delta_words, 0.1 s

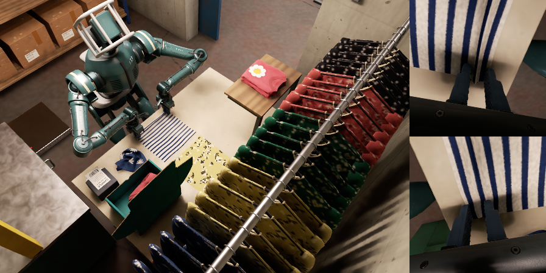R -354 1487 953, 2 100 -1, 75 -2 -66, 20. L -195 1488 1133, 0 100 0, -76 0 65, 20. Base. Camera 1501, 2 84 54, 100 -3 0

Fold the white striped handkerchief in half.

R right 3 down 2 near 4 cw 1 close 5 L right 3 down 3 near 3 tipaway 0 close 6 B500500500
